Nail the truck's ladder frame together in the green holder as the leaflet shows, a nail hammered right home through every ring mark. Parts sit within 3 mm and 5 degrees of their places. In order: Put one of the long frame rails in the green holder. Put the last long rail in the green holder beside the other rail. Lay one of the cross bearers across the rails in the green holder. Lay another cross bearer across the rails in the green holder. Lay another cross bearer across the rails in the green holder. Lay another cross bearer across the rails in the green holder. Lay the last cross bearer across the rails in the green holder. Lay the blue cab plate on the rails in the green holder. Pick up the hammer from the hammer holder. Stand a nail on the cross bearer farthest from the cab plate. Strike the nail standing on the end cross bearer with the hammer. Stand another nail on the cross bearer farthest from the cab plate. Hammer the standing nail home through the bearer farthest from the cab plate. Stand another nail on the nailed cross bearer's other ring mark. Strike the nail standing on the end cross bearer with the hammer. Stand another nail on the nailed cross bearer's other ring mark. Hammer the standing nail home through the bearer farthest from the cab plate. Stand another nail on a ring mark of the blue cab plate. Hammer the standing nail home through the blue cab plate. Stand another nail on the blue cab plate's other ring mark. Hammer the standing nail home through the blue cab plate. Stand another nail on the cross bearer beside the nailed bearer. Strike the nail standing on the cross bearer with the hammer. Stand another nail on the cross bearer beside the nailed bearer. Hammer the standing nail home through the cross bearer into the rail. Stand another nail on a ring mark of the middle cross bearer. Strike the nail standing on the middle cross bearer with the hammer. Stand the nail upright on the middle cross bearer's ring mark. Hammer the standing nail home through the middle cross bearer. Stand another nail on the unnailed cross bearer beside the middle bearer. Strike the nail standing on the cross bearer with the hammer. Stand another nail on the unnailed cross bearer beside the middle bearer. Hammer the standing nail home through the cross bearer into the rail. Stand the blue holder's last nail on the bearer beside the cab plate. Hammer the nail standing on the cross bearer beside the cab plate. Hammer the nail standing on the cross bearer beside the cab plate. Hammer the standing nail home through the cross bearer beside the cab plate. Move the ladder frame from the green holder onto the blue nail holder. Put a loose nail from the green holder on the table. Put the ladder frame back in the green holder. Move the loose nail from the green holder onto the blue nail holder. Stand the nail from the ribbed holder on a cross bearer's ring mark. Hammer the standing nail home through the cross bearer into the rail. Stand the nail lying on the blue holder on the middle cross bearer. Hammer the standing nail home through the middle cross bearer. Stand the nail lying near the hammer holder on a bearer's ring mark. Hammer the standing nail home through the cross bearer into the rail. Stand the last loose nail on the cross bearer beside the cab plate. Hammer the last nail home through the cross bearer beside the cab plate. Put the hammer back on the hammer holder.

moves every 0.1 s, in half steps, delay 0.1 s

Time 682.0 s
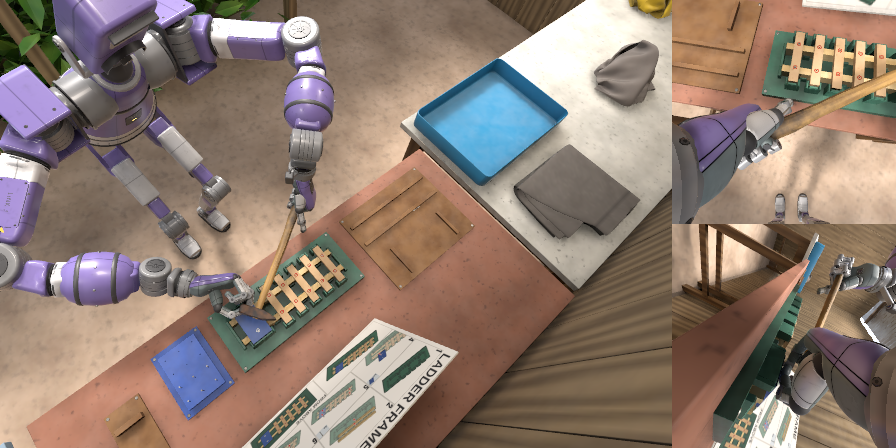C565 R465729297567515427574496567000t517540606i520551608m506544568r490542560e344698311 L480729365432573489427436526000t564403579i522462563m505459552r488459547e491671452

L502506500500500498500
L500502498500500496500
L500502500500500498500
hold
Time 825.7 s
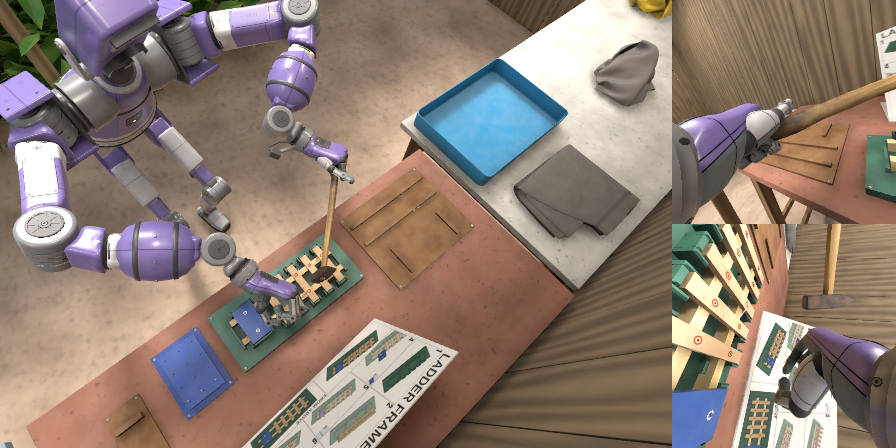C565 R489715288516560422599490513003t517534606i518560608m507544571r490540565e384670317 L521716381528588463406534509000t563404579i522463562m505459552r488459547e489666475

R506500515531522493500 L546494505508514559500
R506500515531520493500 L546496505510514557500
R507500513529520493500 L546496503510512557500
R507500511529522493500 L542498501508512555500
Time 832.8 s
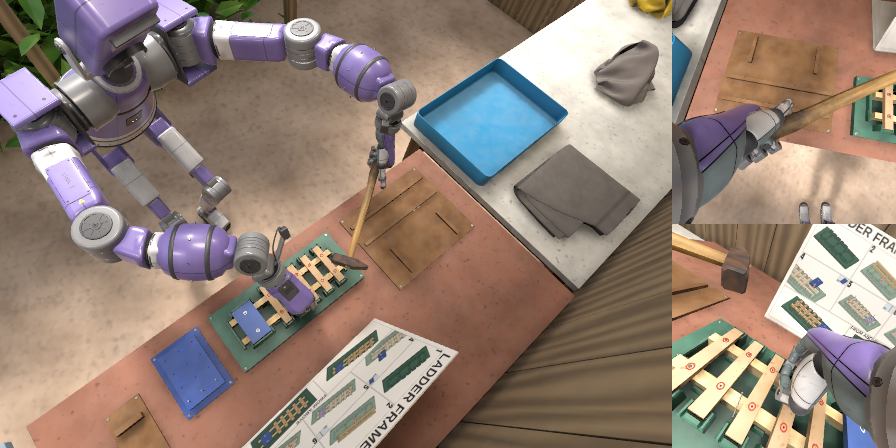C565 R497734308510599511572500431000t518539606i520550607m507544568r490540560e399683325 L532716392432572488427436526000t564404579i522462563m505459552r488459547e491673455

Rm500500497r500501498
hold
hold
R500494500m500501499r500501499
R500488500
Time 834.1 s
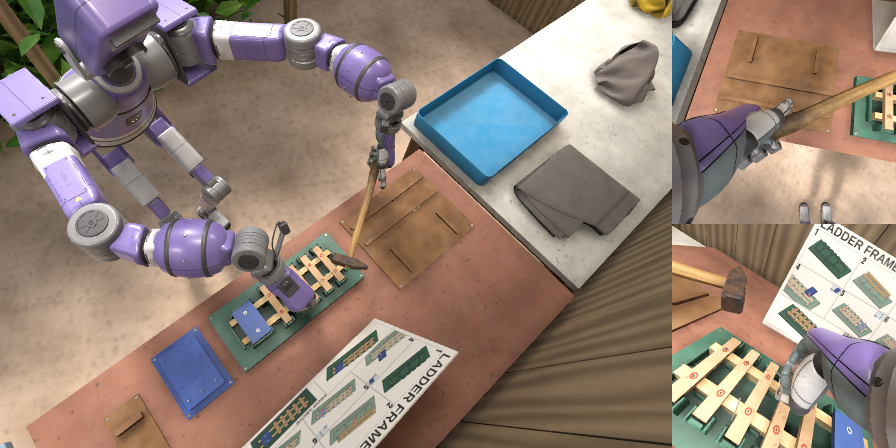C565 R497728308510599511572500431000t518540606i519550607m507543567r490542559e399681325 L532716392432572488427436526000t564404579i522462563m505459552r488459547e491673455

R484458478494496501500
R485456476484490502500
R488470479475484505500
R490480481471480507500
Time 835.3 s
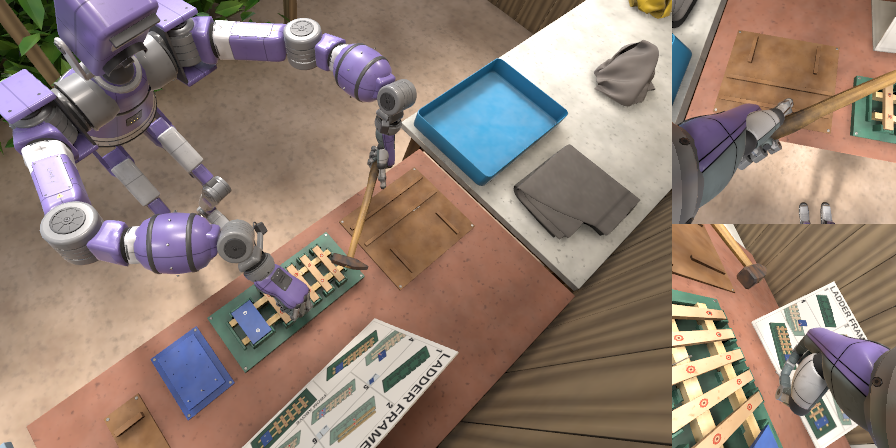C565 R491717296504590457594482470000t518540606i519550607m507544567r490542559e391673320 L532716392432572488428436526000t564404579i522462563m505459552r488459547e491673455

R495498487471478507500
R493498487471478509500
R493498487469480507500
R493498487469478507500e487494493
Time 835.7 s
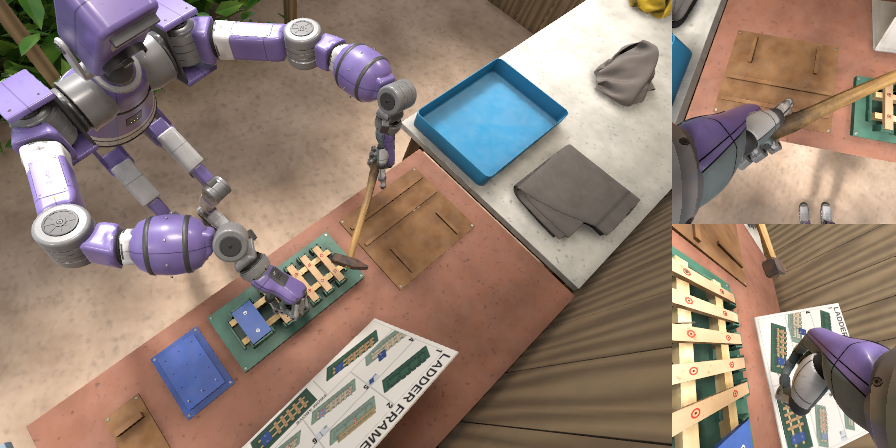C565 R490716292508578438598482490000t518540606i519550607m507544567r490542559e388673318 L532716392432572487428436526000t564404579i522462563m505459552r488459547e491673455

R493498487471480507500e483494492 L498498498
R493498487469480507500e485496492 L489502487e498494496
R491500487469478509500 L481508476e498492496
R492496485469478507500e481496490 L472510465e500498498
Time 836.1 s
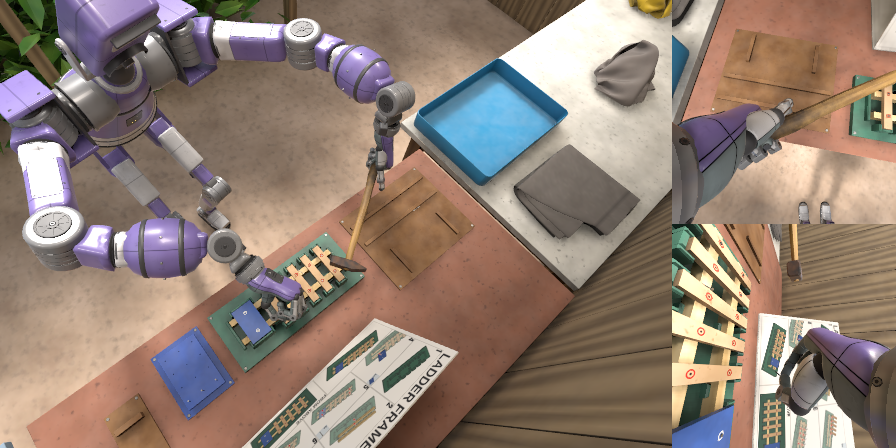C565 R489714289515563424599487510000t518540606i519550607m507544567r490542559e385670317 L530716389432572488428436526000t564404579i522462563m506459552r488459547e491672454

R491506487471480507500 L469520466e504510500
R494504485471480507500 L469516466e504510498
R495492487473480505500 L472506465e503502494
R493504491479486506500e485510488 L473512471e503508494
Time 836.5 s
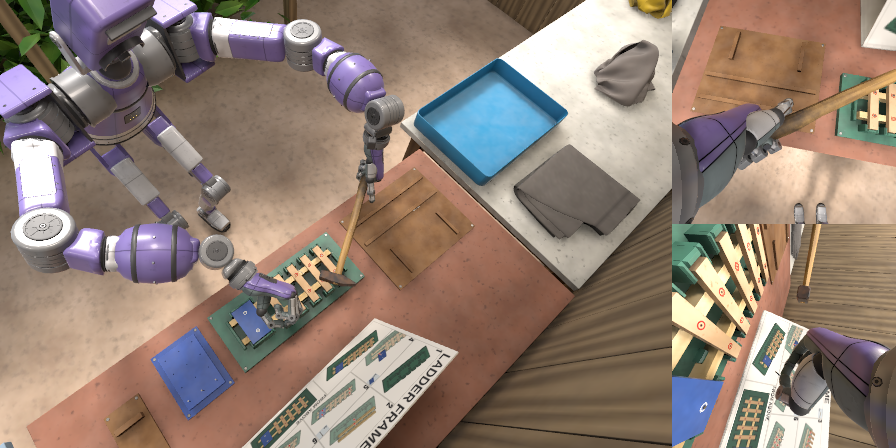C565 R488714285525546415596496527000t518540606i519550607m507544567r490542559e381671315 L523720381432572488428436526000t564404579i522462563m506459552r488459547e491673453

R495500491485490504500 L481508476
L489504487
R500492498498498500500
hold
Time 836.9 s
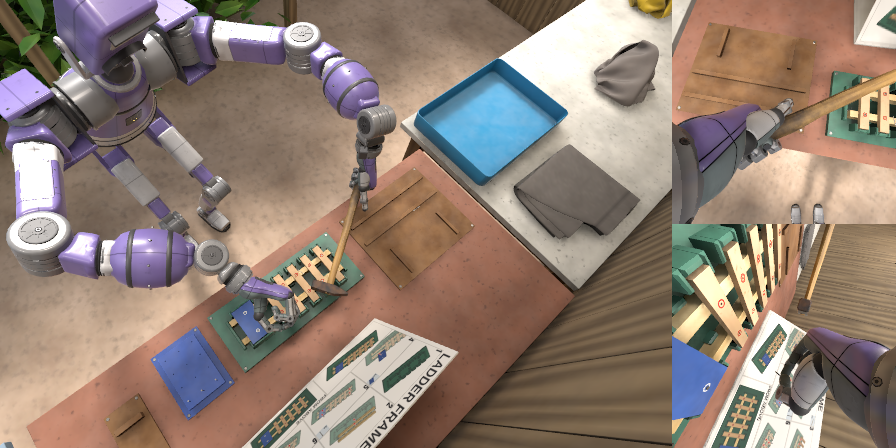C565 R488714284529541413595500531000t518540606i519550607m507544567r490542559e380672315 L520721378432572488427436526000t564404579i522462563m506459552r488459547e491674452

R500502500
L500498500
hold
R503502512496496498500 L506502499
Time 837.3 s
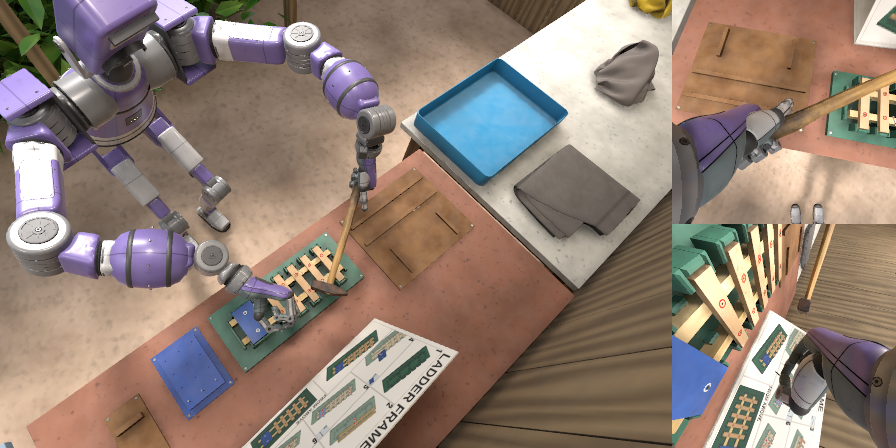C565 R488714284529541413595500531000t518540606i519550607m507544567r490542559e380672315 L520721378432572488427436526000t564404579i522462563m506459552r488459547e491674452

R509508531491490493500 L519510496494500501500
R514514552487482491500 L521512494494500503500
R521516569483476488500t499501500r500499501 L510506497
R524518577479474486500
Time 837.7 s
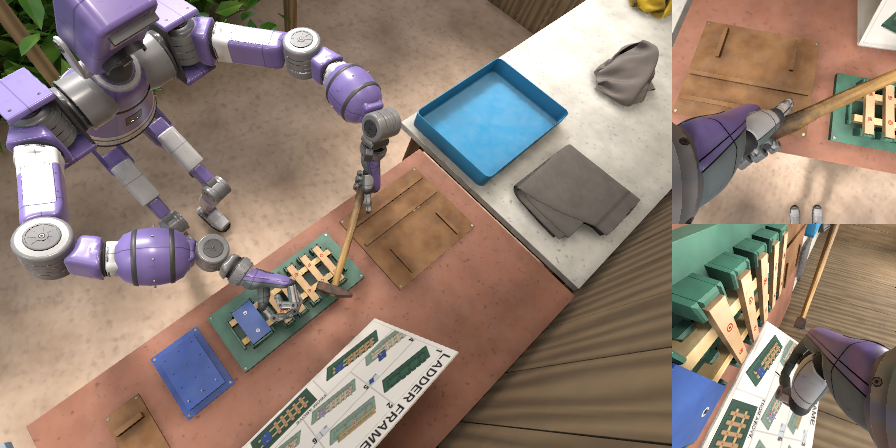C565 R491716295542531414590497543000t518539606i519550607m507544567r490542560e379679314 L523724377431571487428435526000t564404579i522462563m506459552r488459547e491675449

R524520577479474486500e506550503
R527526565483476488500e513546507
R535530546487484491500t500502499e527542515
R535534526493490493500
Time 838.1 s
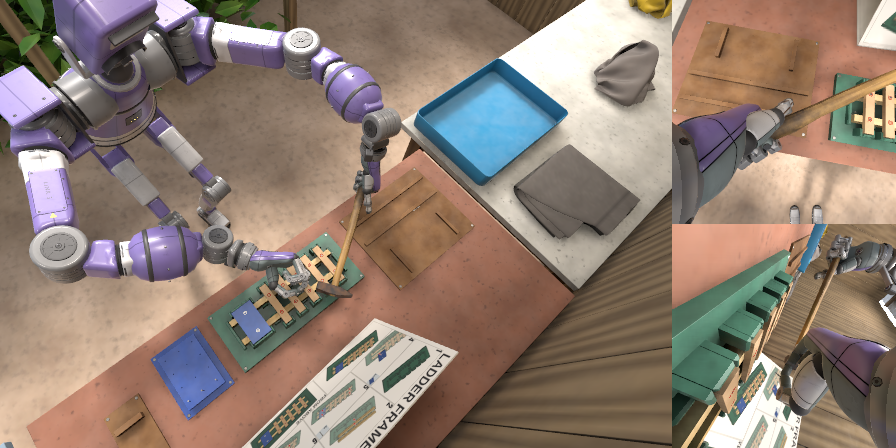C565 R498721308557516419582496557000t517539606i519550607m507544567r490541560e382689315 L523723377431571487428435526000t564404579i522462563m506459552r488459547e491675449

R531536511
R518526504t501503499
R508512501
hold
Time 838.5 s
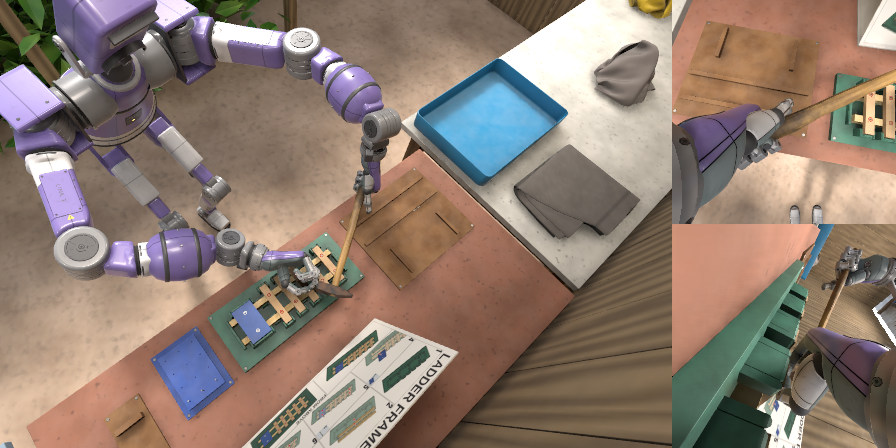C565 R503726310559515420581495559000t517539607i519550608m507544567r490541560e386694318 L523723377431571487428435526000t564404579i522462563m506459552r488459547e491675449

hold
hold
R498502500
R498506502
R500508502
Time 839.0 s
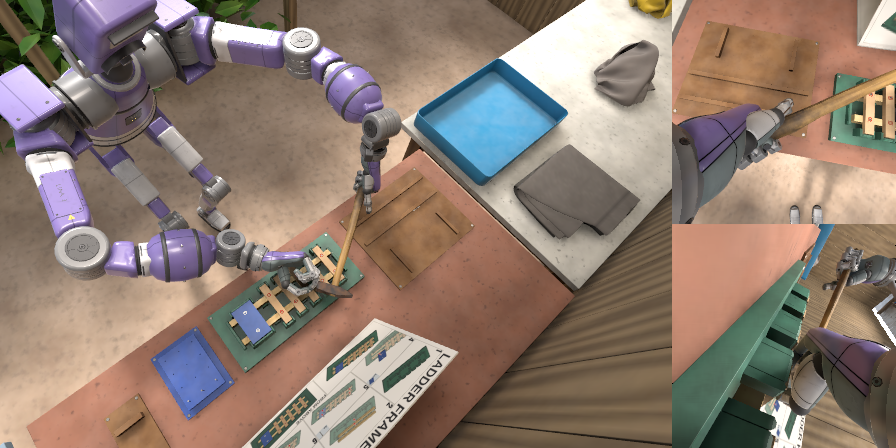C565 R502727310559515421581495559000t517539607i519550608m507544567r490541560e386694318 L523723377431571487428435526000t564404579i522462563m506459552r488459547e491675449

R500508500
hold
hold
hold
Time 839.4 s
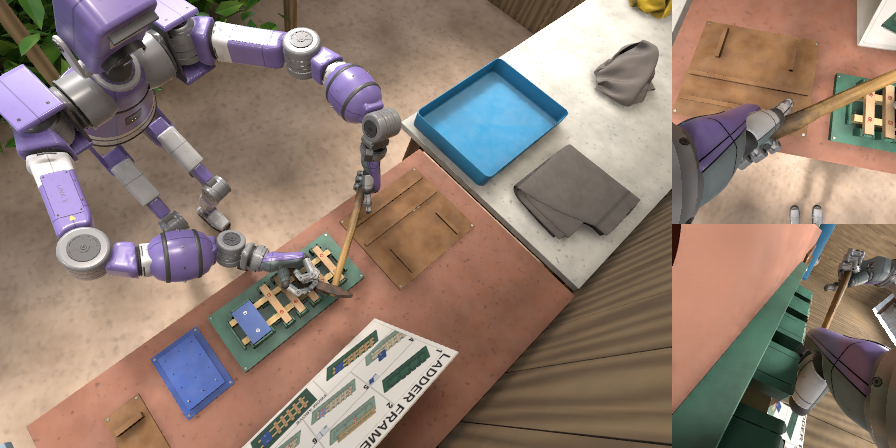C565 R502728310559515421581495559000t517539607i519551608m507544567r490541560e386695318 L523723377431571487428435526000t564404579i522462563m506459552r488459547e491675449

R500496500
R500492502
R500492504
R498496504
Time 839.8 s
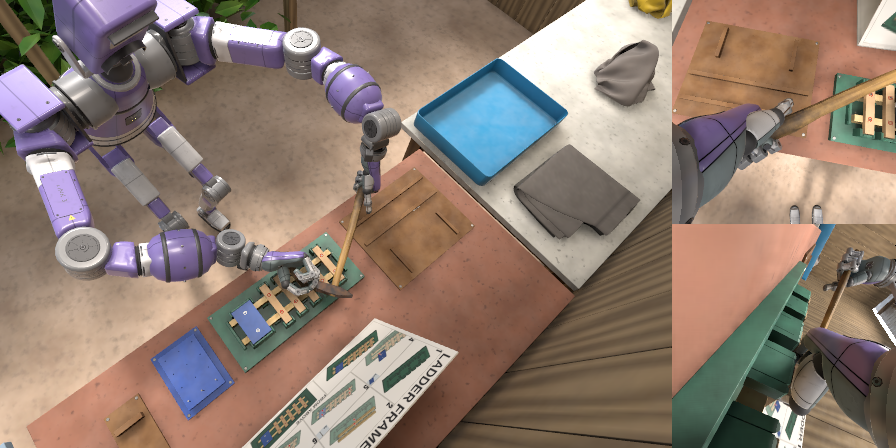C565 R502727310559515421581495559000t517539607i519551608m507544567r490541560e386694318 L523723377431571487428435526000t564404579i522462563m506459552r488459547e491675449

R498498504
R500500504
R500504502
R500506500
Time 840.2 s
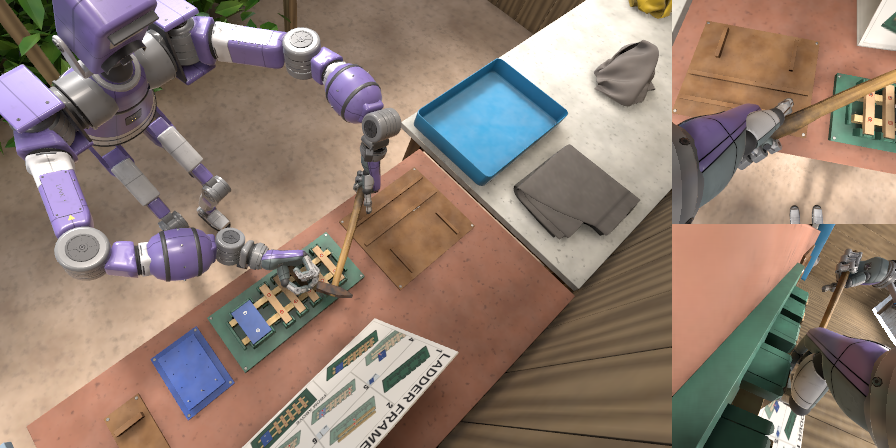C565 R502727311559515421581495559000t517539607i519551608m507544567r490541560e386695318 L523723377431571487428435526000t564404579i522462563m506459552r488459547e491675449

R498506500
R500508502
R500508502
R500506502
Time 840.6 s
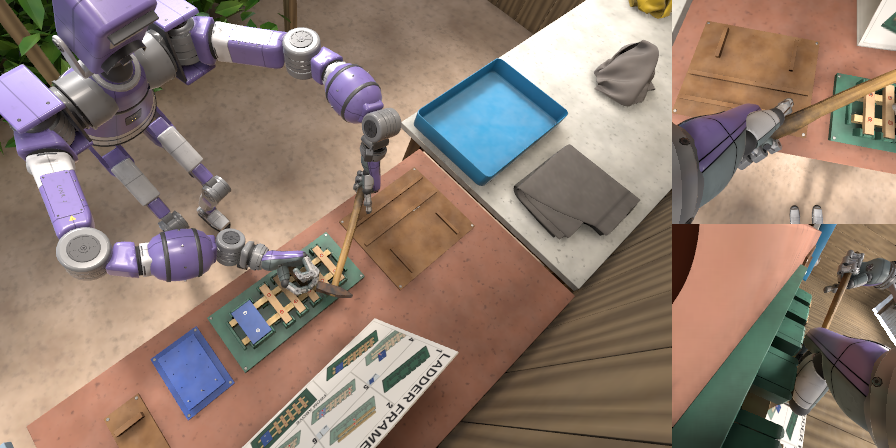C565 R502729311559515421581495559000t517539607i519551608m507544567r490541560e386696318 L523723377431571487428435526000t564404579i522462563m506459552r488459547e491675449

hold
hold
hold
hold
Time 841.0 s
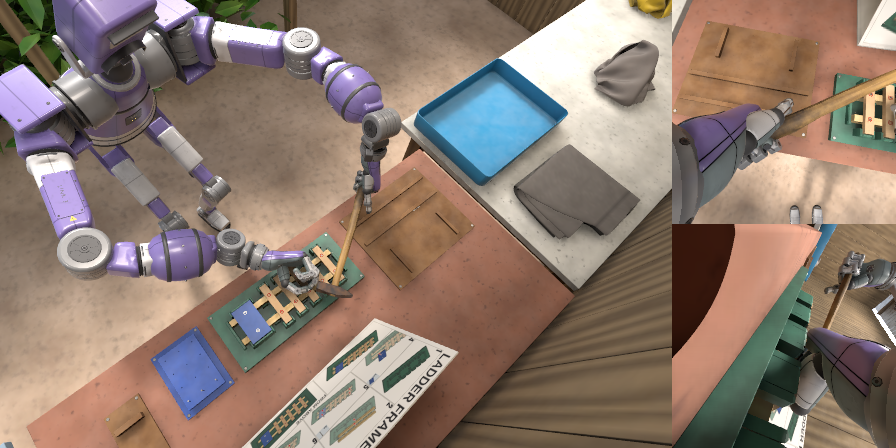C565 R502729311559515421581495559000t517539607i519551608m507544567r490541560e386696318 L523723377431571487428435526000t564404579i522462563m506459552r488459547e491675449

hold
hold
hold
R500500502
hold
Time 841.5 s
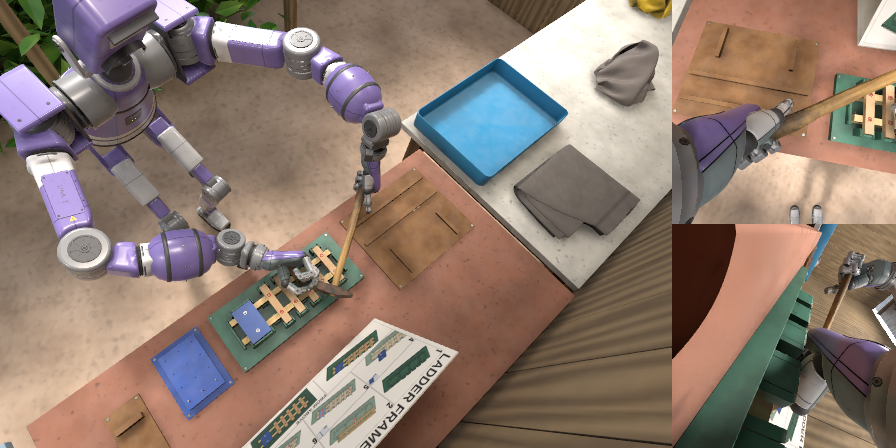C565 R502729311559515421581495559000t517539607i519551608m507544567r490541560e386696318 L523723377431571487428435526000t564404579i522462563m506459552r488459547e491675449

hold
hold
L487510505
L475522507
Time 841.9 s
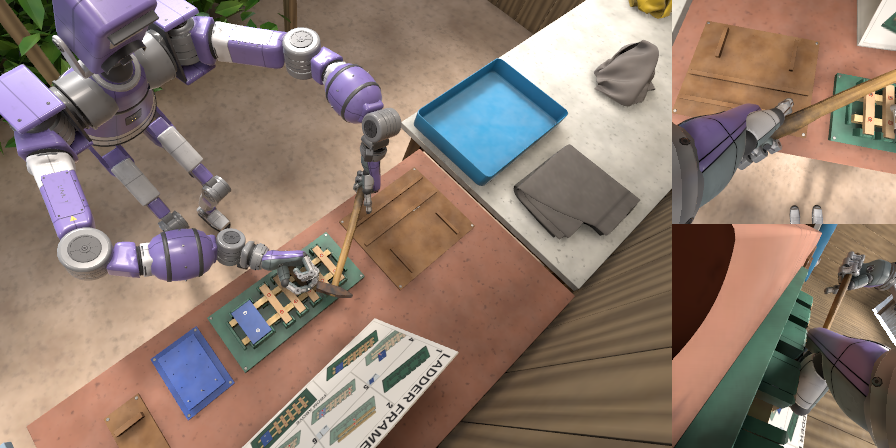C565 R502729311559515421581495559000t517539607i519551608m507544567r490541560e386696318 L523724377431571487428436526000t564404579i522462563m506459552r488459547e491675450

R500500500 L473522509
L479516506
L488514503498502500500
L496512502
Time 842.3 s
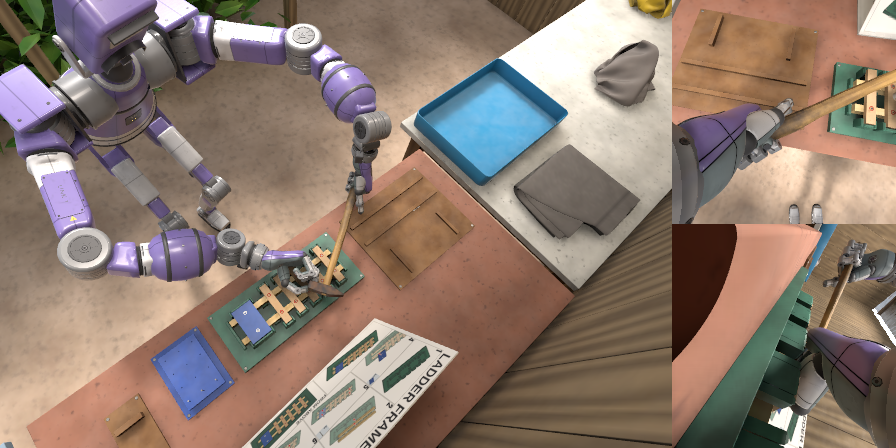C565 R502729311559515421581495559000t517539607i519551608m507544567r490541560e386696319 L517728379431571487428436526000t564404579i522462563m506459552r488459547e492677455

L500506500498500498500
L500502500500498496500
hold
hold
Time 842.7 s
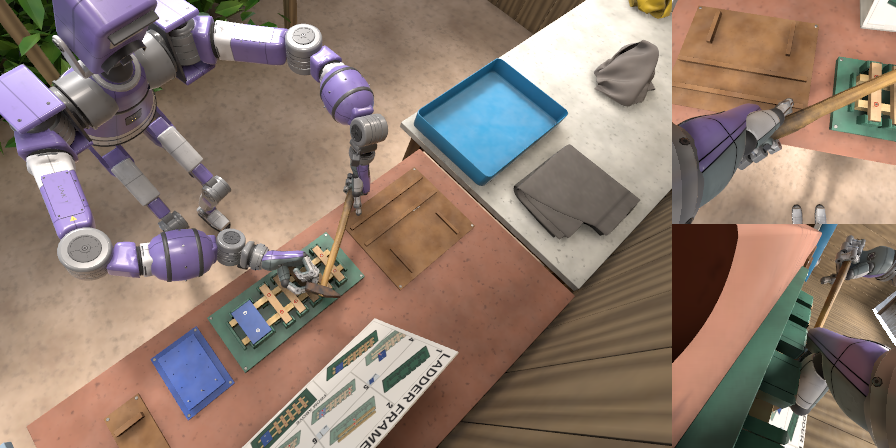C565 R502729311559515420581495559000t517539607i519551608m507544567r490541560e386696319 L517730379433573489427436525000t564404579i522462563m506459552r488459547e492677455

L502500500498500500500
hold
hold
hold
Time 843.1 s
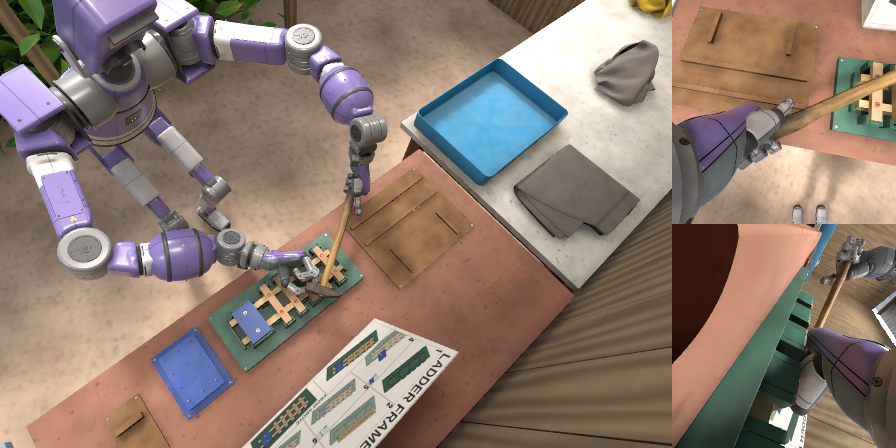C565 R502729311559515421581495559000t517539607i519551608m507544567r490541560e386696319 L517730379433573489427436525000t564404579i522462563m506459552r488459547e492677455

hold
hold
L500500500
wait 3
Rt501502499i500501500m499500502r500500503
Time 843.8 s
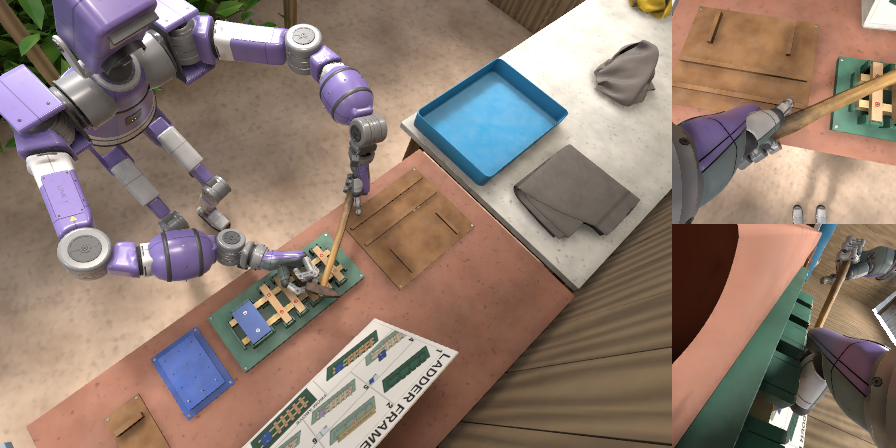C565 R502729311559515421581495559000t517539607i519551608m507544567r490541560e386696319 L517730379433573489427436525000t564404579i522462563m506459552r488459547e492677455

Rt501500500i500502500m500500502r500499504
Rt500495500i499507500m500500502r500499504
Rt500490500i498511500m500500502r500500503
Ri499509500m500500502r500500502
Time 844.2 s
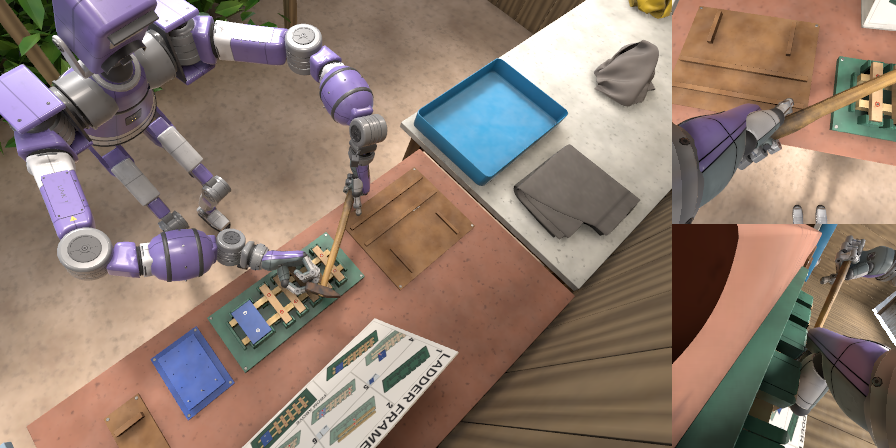C565 R502729311559515421581495559001t517535607i518557608m507543570r490540565e386696319 L517730379433573489427436525000t564404579i522462563m506459552r488459547e492677455

Rt500496500m500500502
Rm500500502
Rm500500503
R493498509
R483494524
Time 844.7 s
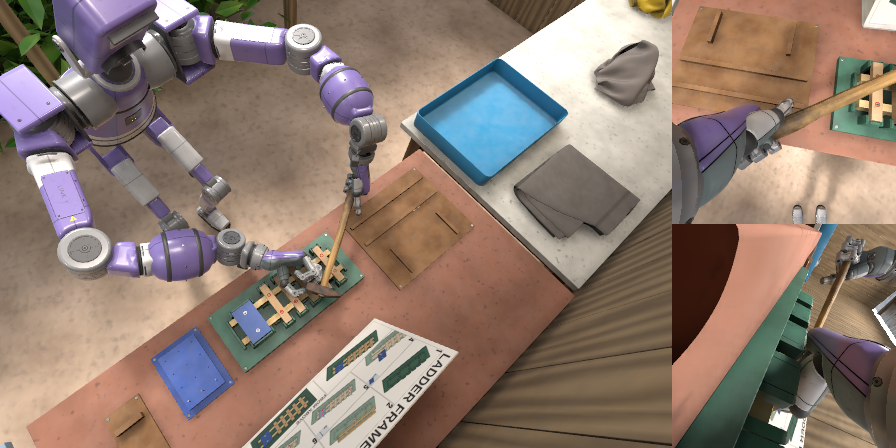C565 R502729312559515421581495559007t517531607i518562608m507543573r490540566e385696318 L517730379433573489427436525000t564404579i522462563m506459552r488459547e492677455

R479478528497500506500
R486452519494500515500
R492438497492500521500
R494438467492502521500e497410494
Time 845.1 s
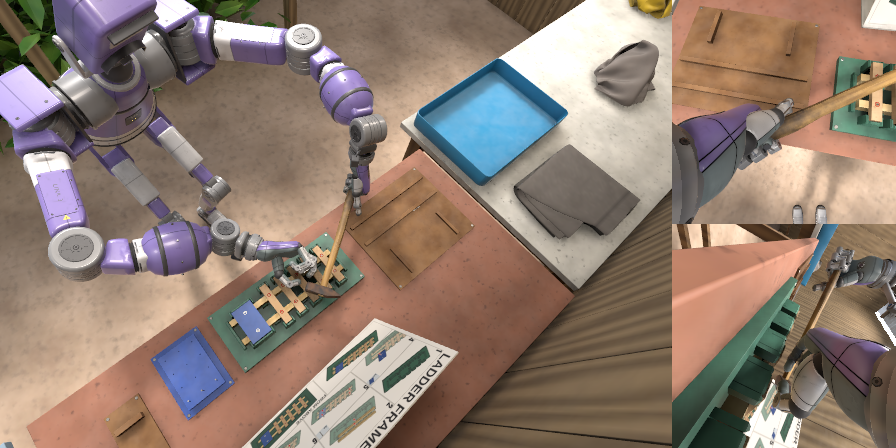C565 R498722316558516420581503559007t517531607i518563608m507543574r490540566e384685316 L517730379433573489427436525000t564404579i522462563m506459552r488459547e492677455

R492458441496502516500
R493478421
R492498423500500502500
R494510445
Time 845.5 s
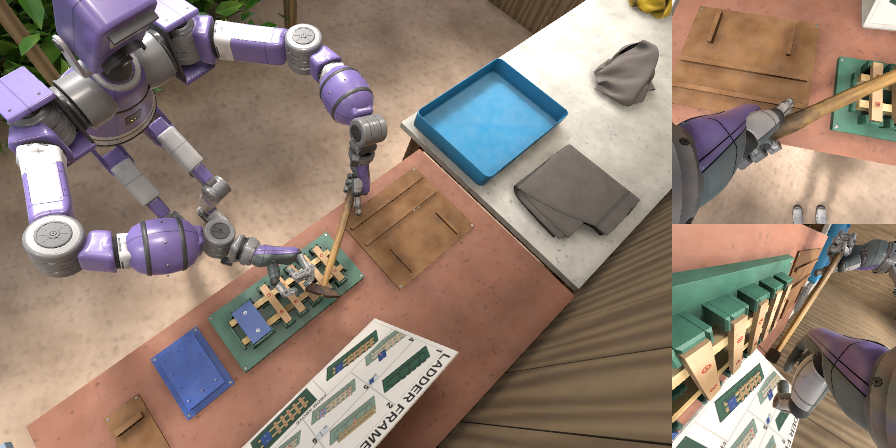C565 R497714302556519419581512558007t517531607i518563608m507543574r490540566e381678315 L517730379433573489427436525000t564404579i522462563m506459552r488459547e492677455

R497510470
hold
hold
hold
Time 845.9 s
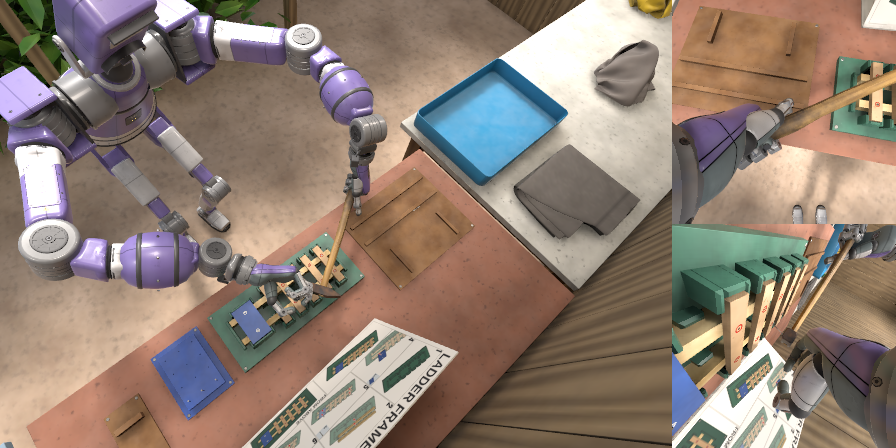C565 R496716297556519419580512558007t517531607i518563608m507543574r490540566e380679314 L517730379433573489427436525000t564404579i522462563m506459552r488459547e492677455

L499500506
L501500510
hold
hold
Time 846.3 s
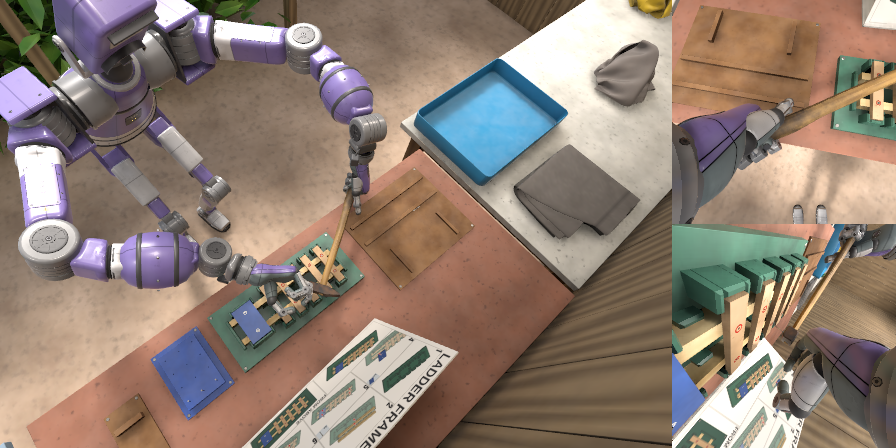C565 R496716297556519419580512558007t517531607i518563608m507543574r490540566e380679314 L517730380433573489427437525000t564404579i522462563m506459552r488459547e492677456

hold
L500500500500500500500
hold
hold
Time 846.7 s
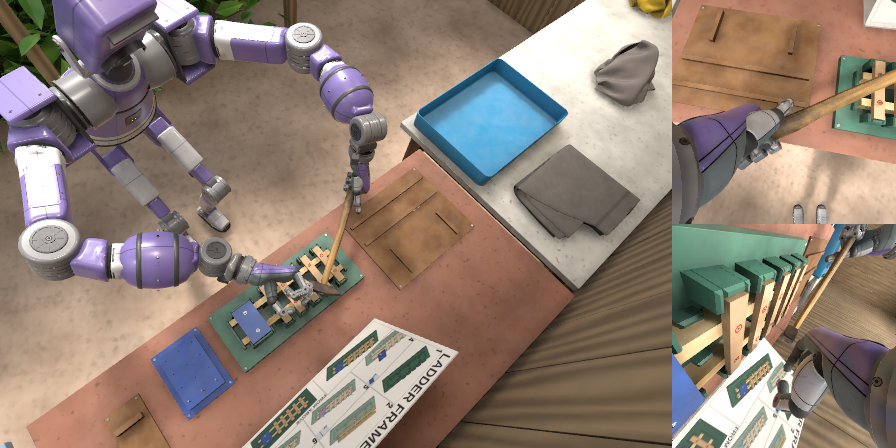C565 R496716297556519419580512558007t517531607i518563608m507543574r490540566e380679314 L517730380433573489427436524000t565404579i522462562m506459552r488459547e492677456

R502502504
R503504508 L500498500500500498500
R501504506
R500504502
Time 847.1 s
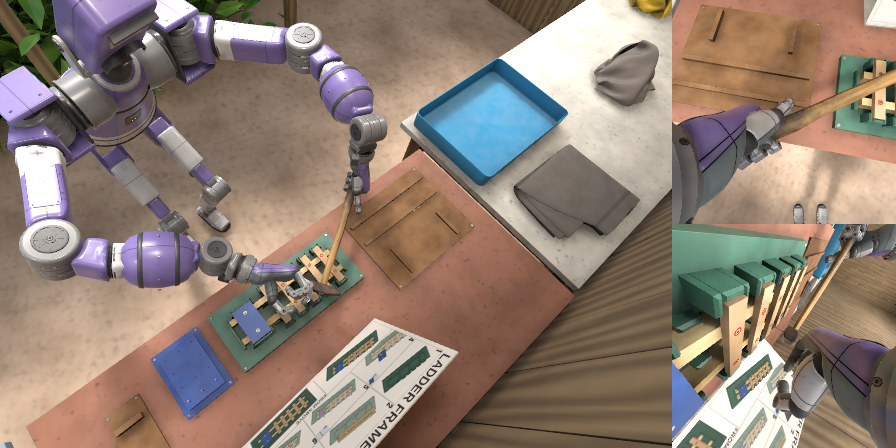C565 R497716298556519419580512558007t517531607i518563608m507543574r490540566e380680314 L517730380433574489426437524000t565404579i522462562m505459552r488459547e492677456

R500508500
R500510500
R500510500
R500510498
